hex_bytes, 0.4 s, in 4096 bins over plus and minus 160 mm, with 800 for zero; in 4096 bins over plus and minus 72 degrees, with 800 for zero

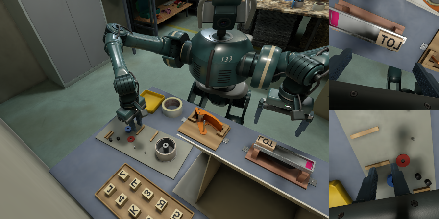R -159 600 527, 1 100 1, -58 1 -81, 25. L 319 504 413, 0 100 0, -87 0 49, 110. Base. Camera 1513, -5 70 71, 100 7 0

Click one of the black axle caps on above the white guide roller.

594AAC8907FB7FE7F8C50800800800800800800000800800800
